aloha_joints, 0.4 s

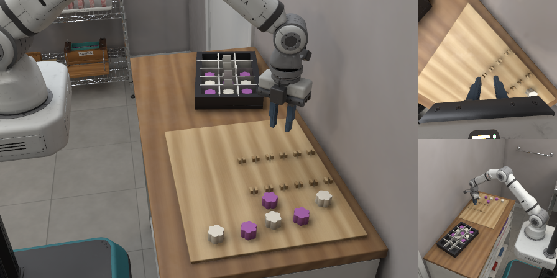R joints 17 49 80 0 51 -65, 669 -184 102, -1 0 -100, 74 -67 -1, 27. Torso joints 544. Base. Camera 325 -1080 723, 15 80 -57, 98 -19 -1
[0.293, 0.854, 1.398, 0.001, 0.897, -1.131, 0.25, 0.544, 0.000, 0.000, 0.000]

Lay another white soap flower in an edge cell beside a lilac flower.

[0.419, 0.992, 1.115, -0.002, 1.042, -1.311, 0.25, 0.544, 0.000, 0.000, 0.000]
